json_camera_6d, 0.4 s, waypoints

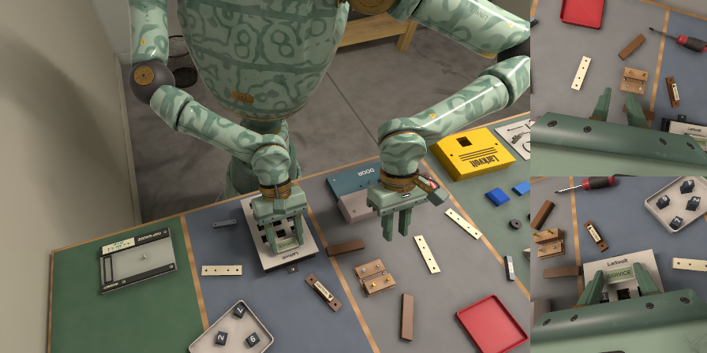R 49 151 716, 19 92 34, -94 27 -19, 52. L 278 118 674, 15 87 48, -95 26 -17, 27. Base. Camera 738, 0 -56 -83
{"right": {"position": [0.049, 0.151, 0.716], "rotation": [0.266, 0.283, -0.922, -0.945, 0.266, -0.191], "gripper": 0.052}, "left": {"position": [0.278, 0.118, 0.674], "rotation": [0.275, 0.428, -0.861, -0.949, 0.262, -0.174], "gripper": 0.027}, "base": [0.000, 0.000, 0.000]}

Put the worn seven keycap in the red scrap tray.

{"right": {"position": [-0.011, 0.131, 0.669], "rotation": [0.264, 0.284, -0.922, -0.945, 0.268, -0.189], "gripper": 0.042}, "left": {"position": [0.238, 0.102, 0.685], "rotation": [0.283, 0.427, -0.859, -0.947, 0.267, -0.179], "gripper": 0.027}, "base": [0.000, 0.000, -0.001]}
